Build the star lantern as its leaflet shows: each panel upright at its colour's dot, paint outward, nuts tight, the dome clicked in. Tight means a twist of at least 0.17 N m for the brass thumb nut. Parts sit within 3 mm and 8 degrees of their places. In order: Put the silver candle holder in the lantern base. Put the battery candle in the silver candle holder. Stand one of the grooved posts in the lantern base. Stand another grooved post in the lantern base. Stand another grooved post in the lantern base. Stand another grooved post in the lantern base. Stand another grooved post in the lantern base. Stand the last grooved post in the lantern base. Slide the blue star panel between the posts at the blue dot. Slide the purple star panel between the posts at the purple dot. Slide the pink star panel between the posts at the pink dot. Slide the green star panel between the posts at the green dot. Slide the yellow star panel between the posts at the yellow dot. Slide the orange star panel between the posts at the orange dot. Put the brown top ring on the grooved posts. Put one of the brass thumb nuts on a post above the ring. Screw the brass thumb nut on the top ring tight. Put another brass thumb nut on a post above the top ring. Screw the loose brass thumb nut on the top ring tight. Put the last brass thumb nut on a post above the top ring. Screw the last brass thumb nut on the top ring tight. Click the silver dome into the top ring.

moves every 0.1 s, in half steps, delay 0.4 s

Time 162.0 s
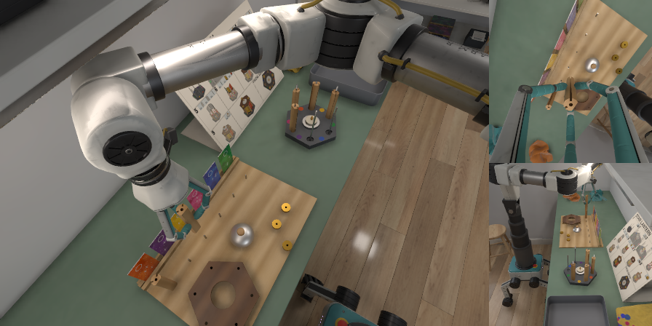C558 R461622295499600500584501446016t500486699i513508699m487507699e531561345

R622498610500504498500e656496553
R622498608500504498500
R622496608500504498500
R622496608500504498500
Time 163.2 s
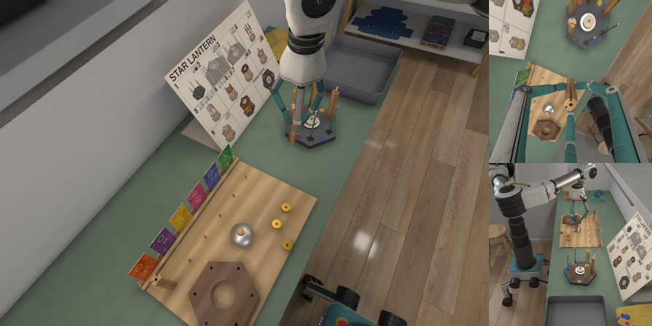C558 R520619350500600499580500440016t500486699i513508699m487507699e603559367

R596500584500504498500
R574506565
R545516538
R522522520
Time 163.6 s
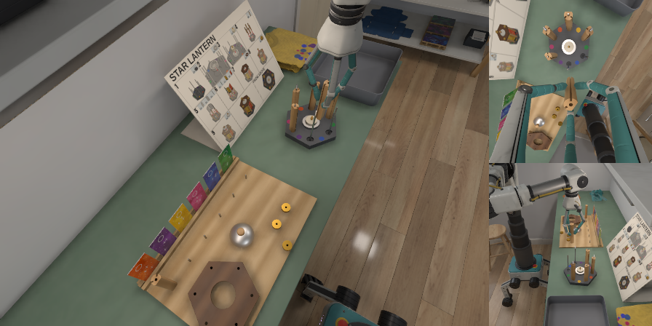C558 R539619369500600500579500438016t500486699i513508699m487507699e626557362

R510520505
R504510500502500500500
Ri479488491m519488492
R500498496
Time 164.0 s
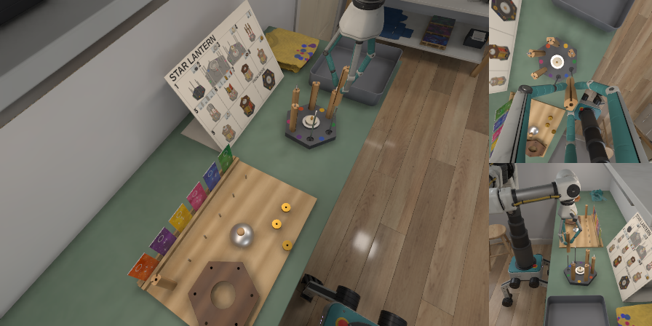C558 R551621379500600499578500437016t500486699i513508699m488508699e636555357

hold
hold
hold
hold
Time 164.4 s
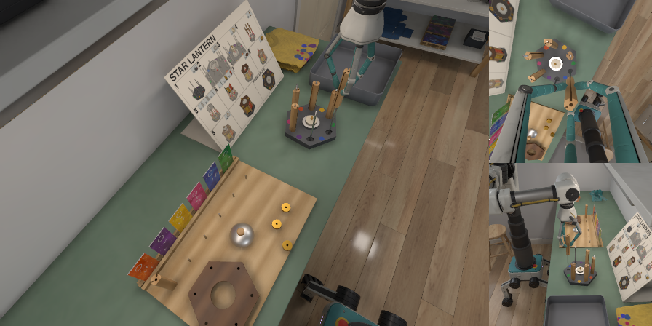C558 R552623380500600500578500437016t500486699i513508699m488508699e638555357

hold
R500500498498500500500
R500502498
R500504498498500498500
R500506498
hold
R500504496
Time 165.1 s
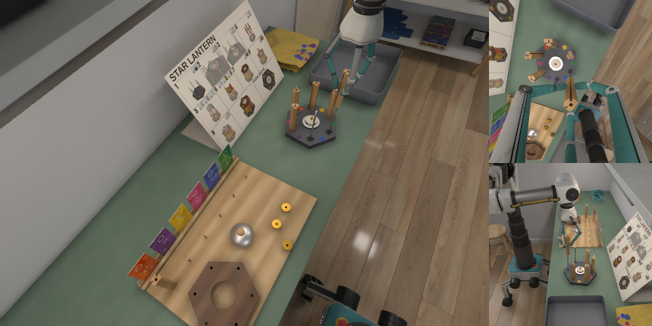C558 R552623380500600500578500437016t500486699i513508699m488507699e638555357

R500504496
R500504496
R500504498
R500504498
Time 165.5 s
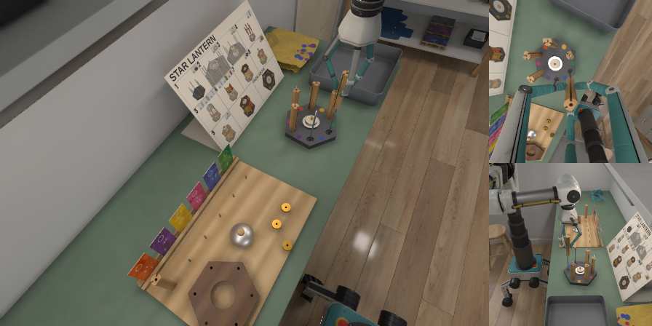C558 R552625380501600499578499437016t500486699i513508699m488507699e637555357

hold
hold
hold
hold
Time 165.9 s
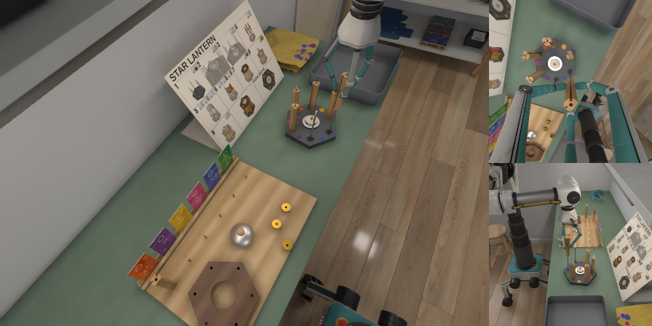C558 R552626380501600499578498437016t500486699i513508699m488507699e637555357

R500510496
R500524496
R502552496
R502574496
R502594496
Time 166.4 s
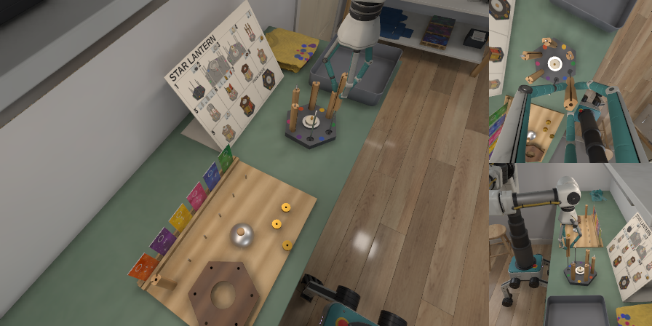C558 R552626380501600499578499437016t500486699i513508699m488507699e637555357

R500600498
R500590498
R500574498
R500552496
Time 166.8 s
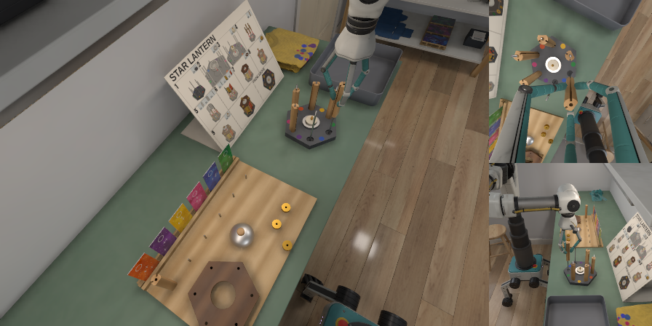C558 R552635380501600499578498437016t500486699i513508699m488507699e637556357

R500536496
R500520496
R500510496
R502502496
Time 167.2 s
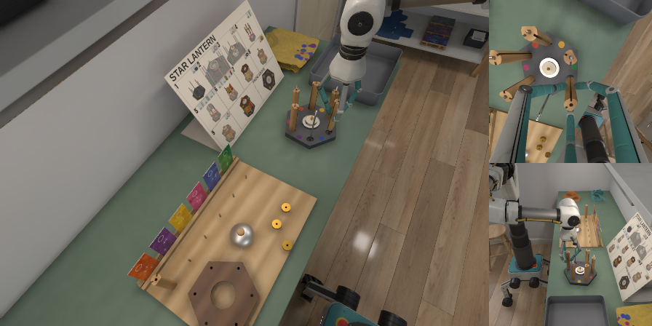C558 R552650380501600499578498437016t500486699i513508699m487508699e635558358

R505500494
hold
hold
R500498500
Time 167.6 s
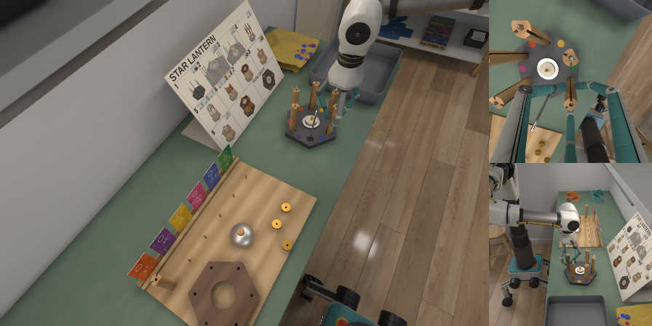C558 R552654380501600499578498437016t500486699i513508699m487507699e634558358

R500498502
R500498504
R498498502
R496498498
R497498494i481487491m521490491
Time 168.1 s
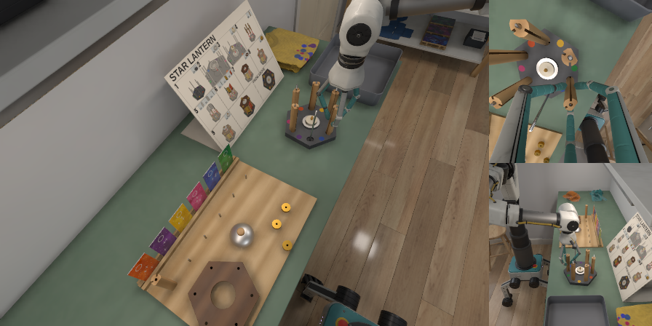C558 R552654380501600499578499437016t500485699i513507699m487507699e635558358

R497498494
hold
R500498496
R502500498i479489491m519488492
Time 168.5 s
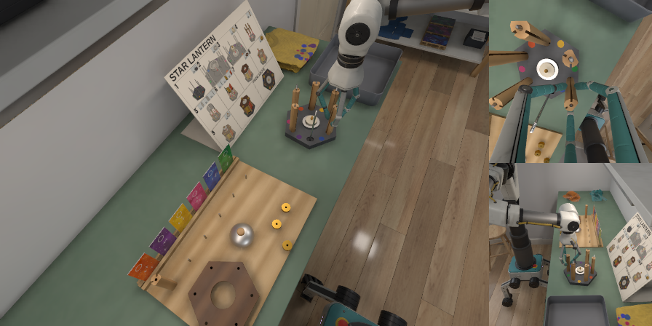C558 R552654380501600499578498437016t500486698i512508699m487507699e634559359

R502504498
R502506498
hold
hold
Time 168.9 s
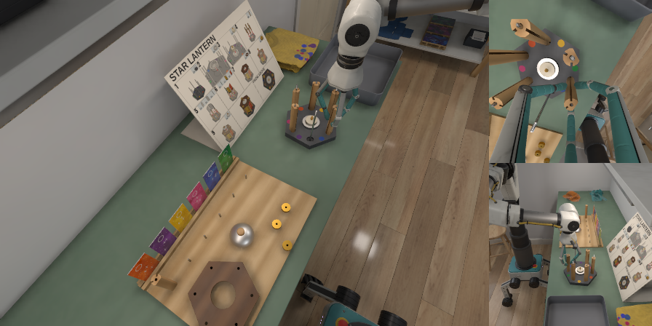C558 R552655380501600499578499437016t500486698i514507699m489508699e634559359

hold
hold
Rt500507498i489494496m510494496
Rt500501500i500500501m500500501
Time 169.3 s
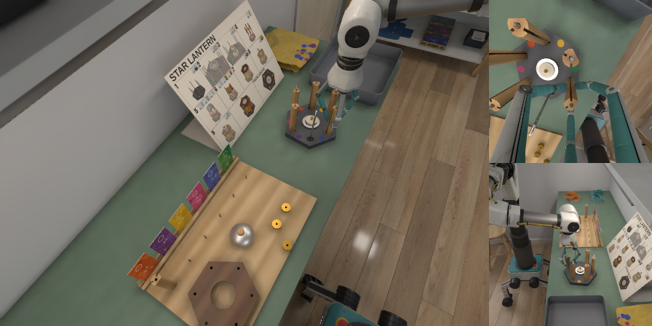C558 R552656380501600499578499437016t500486698i513508699m488508699e634559359

Rt500499500i501500500m499500500
Rt500498500i501501500m499501500
Ri501501499m499501499
Rt500498500i502501500m498501500
Rt500497500i503501500m498501500
Ri503501500m497501500
Rt500498500i502501500m497501500
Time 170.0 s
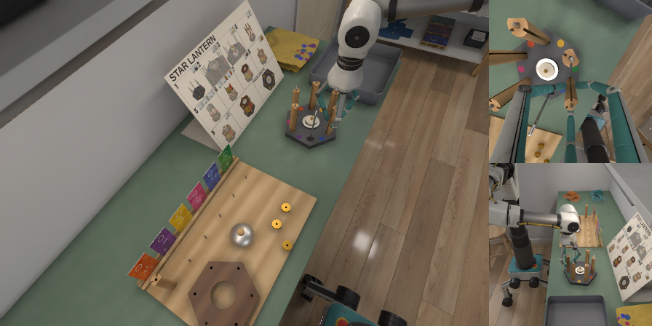C558 R552656380501600499578499437021t500483699i515509699m486509699e634559359

Rt500498500
hold
hold
R500490498
R500478498
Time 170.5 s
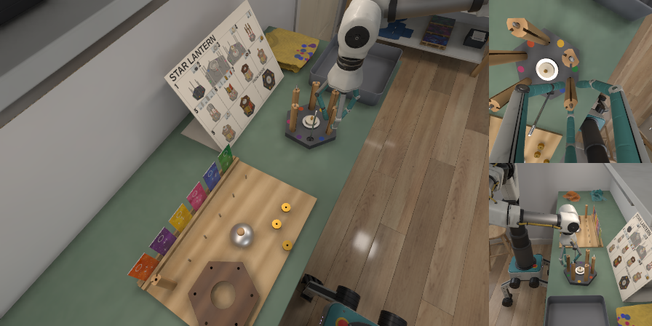C558 R552656380501600499578499437028t500480699i518510699m482511699e634559359

R500452496
R500420496
R501396494502500502500
R499380494
R489392485
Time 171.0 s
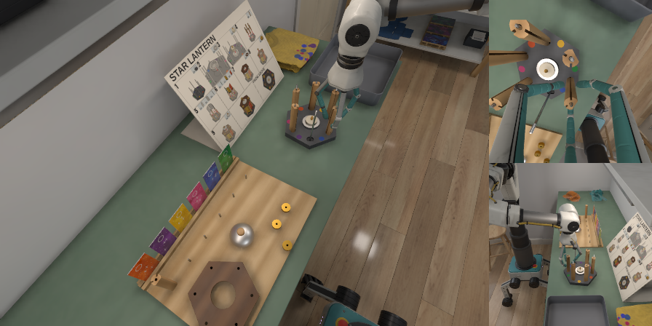C558 R552654380501600499578499437030t500479699i518510699m482511699e634559359

R473416469500498500500
R447450447
R421474422500496498500
R403488402
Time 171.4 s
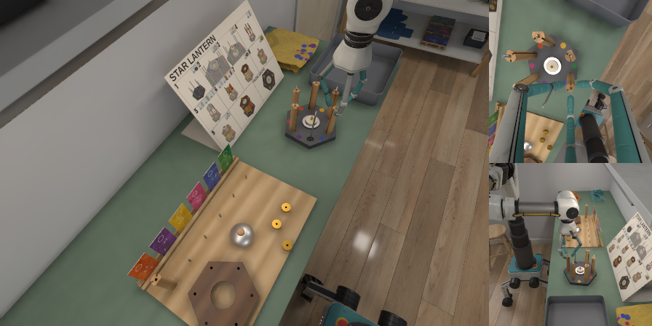C558 R552638380500600500578500437030t500479699i518510699m482511699e637556357

R390496387500496500500
R385496382500496500500e386524535
R383498380e377526530
R383496380500496500500e367522525
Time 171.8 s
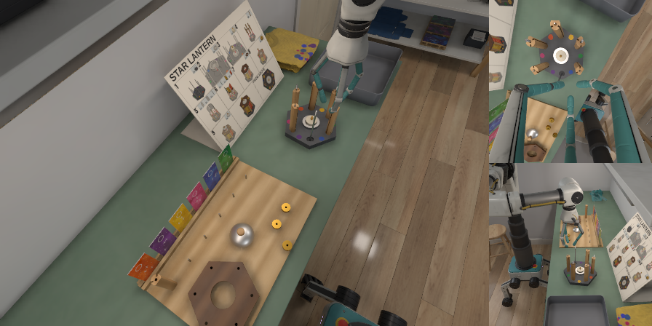C558 R543630371500600500579500438030t500479699i518511699m482511699e633557359

R383498378500496500500
R383498378
R383498378500496500500
R381496380500496502500
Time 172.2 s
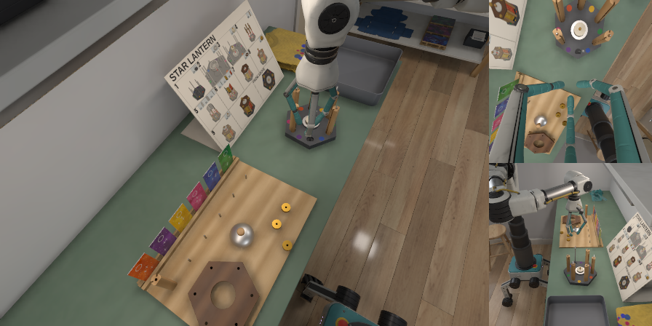C558 R524630353500600500580500440030t500479699i518510699m482511699e614561365

R383498380500496502500
R383498380500496502500
R383498378500496500500
R381496378500496500500e352506446
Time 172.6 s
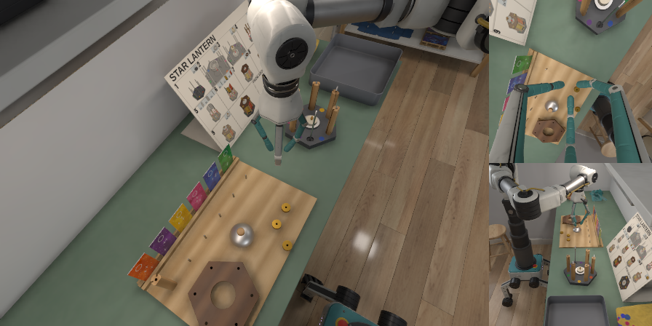C558 R505630333501600500581500442030t500479699i518510699m482511699e589566367

R381496378500496502500e357500436
R383496380500496502500
R385498381500496502500
R383498380500496502500
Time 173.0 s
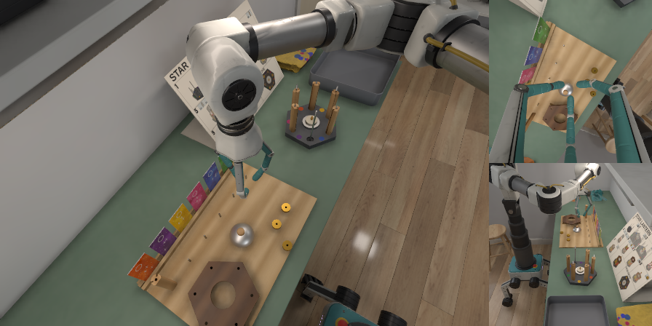C558 R486630314501600500583499443030t500479699i518510699m482511699e563569362

R383498380
R385500381500496502500
R388502385
R403516398502496502500
